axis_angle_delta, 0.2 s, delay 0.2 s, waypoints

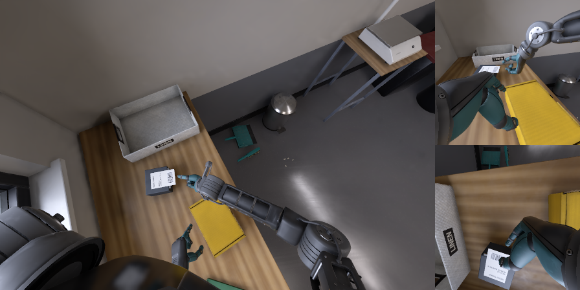R 273 228 112, -17 93 -32, 18 -29 -94, 17, tips 15 24 124, 16 69 126, 6 43 74, -10 40 66. L 84 54 149, 43 -28 -86, -56 -83 -1, 44, tips 15 -13 124, 15 -101 125, 6 -43 74, -10 -40 66. Base. Head 26 69. Camera 210 24 895, 33 16 -93, 43 -90 0

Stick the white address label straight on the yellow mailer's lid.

right position: -0.1 0.3 -0.3; rotation: 0.35 -0.93 -0.09 1.4; gripper: 1.6; thumb: 0.0 0.0 0.0; index: 0.0 0.0 0.0; middle: 0.0 0.0 -0.1; ring: 0.0 0.0 -0.1
left position: 0.0 0.0 0.0; rotation: 0.62 -0.34 -0.71 0.4; gripper: 4.2; thumb: 0.0 -0.1 0.0; index: 0.0 -0.1 0.0; middle: 0.0 0.0 -0.1; ring: 0.0 0.0 0.0
base: 0.0 0.0 0.0
